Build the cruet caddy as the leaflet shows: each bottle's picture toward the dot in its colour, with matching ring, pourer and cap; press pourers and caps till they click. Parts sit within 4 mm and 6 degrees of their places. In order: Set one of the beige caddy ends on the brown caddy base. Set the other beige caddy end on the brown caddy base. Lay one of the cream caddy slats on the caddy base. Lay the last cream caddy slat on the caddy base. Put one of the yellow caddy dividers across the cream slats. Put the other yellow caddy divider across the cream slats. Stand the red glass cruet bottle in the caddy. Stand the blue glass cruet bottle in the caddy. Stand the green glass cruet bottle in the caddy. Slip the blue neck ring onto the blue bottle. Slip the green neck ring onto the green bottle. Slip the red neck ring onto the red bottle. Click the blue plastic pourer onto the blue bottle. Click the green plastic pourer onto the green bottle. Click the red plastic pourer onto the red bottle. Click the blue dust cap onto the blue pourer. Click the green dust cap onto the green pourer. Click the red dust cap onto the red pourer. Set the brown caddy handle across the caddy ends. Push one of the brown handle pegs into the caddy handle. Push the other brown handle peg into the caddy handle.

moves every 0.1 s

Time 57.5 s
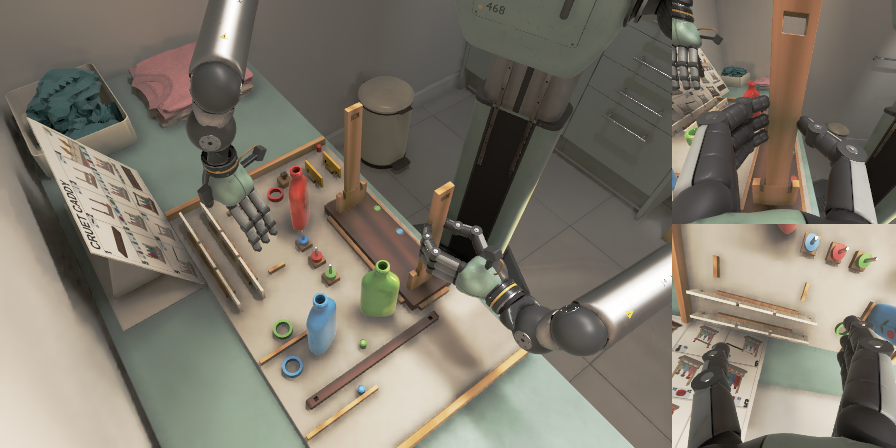C554 R450692392499600500581501441126t500425645i523574647m500574647r477574647e467590458 L548687375441499581581497559030t500524644i523476646m500476646r477475645e649652354

L500503502
hold
hold
R500500501500498500500t500501500i500499500m500499500r500499500 L501500501t500486495i500505499m500509497r500510497
R500501502500497500500t500505500i500495500m500495500r500495500 L501499501t500495499i500502500m500503499r500503499
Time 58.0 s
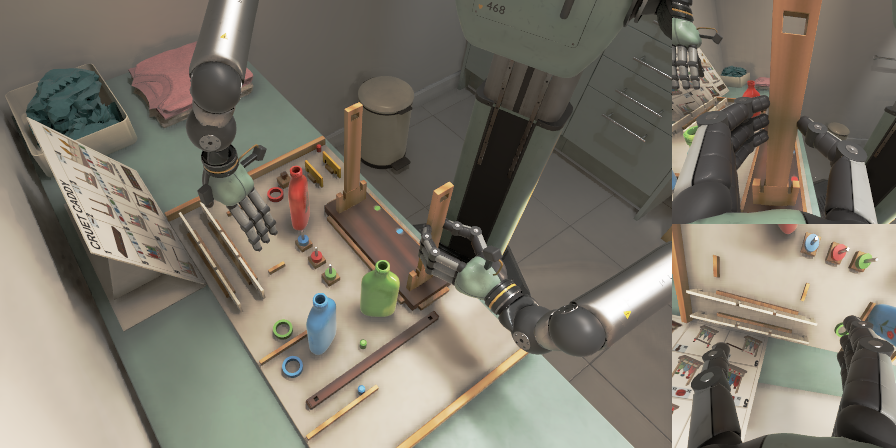C554 R450692392499600500581501441126t500425645i523574647m500574647r477574647e467590458 L547687375441498581581498559030t500524644i523476646m500476646r477476645e648652354

R499503503500494500500t500508500i500492500m500492500r500492500 Lt500501500i500499500m500499500r500499500
R498504504500492500500t500510500i500490500m500490500r500490500
R497505504501490499500t500510500i500490500m500490500r500490500 Li500499500m500499500
R496506505501488499500t500508500i500490500m500490500r500489500e500510497 Lt500501500i500499500m500499500r500499500
